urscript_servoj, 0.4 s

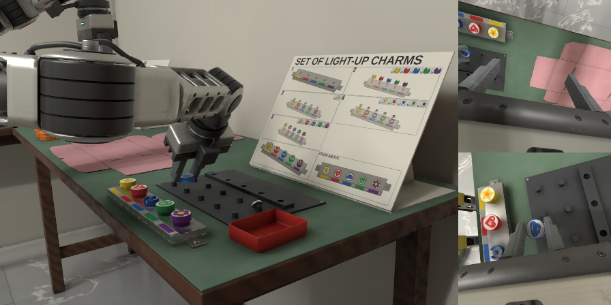R joints 81 54 -86 90 -60 65 -63, 482 -165 836, 0 64 -77, 100 0 0, 31. L joints 119 24 -92 94 -63 97 -109, 403 62 1020, 0 0 -100, 0 100 0, 110. Torso joints 294. Base. Camera 123 -877 1051, 53 82 -22, 84 -55 -3
servoj([1.4083, 0.9461, -1.5074, 1.5765, -1.0558, 1.1264, -1.1023]) # right
rq_move(183) # right
servoj([2.0766, 0.4194, -1.6099, 1.6425, -1.0959, 1.7017, -1.8964]) # left
rq_move(0) # left
set_torso([0.294])
set_base([0.000, 0.000, 0.0000])

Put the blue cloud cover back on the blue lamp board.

servoj([1.4170, 1.2067, -1.5373, 1.9065, -1.0653, 1.0719, -1.0475]) # right
rq_move(255) # right
servoj([2.0768, 0.4192, -1.6097, 1.6400, -1.0955, 1.7029, -1.8982]) # left
set_base([0.000, 0.000, -0.0001])
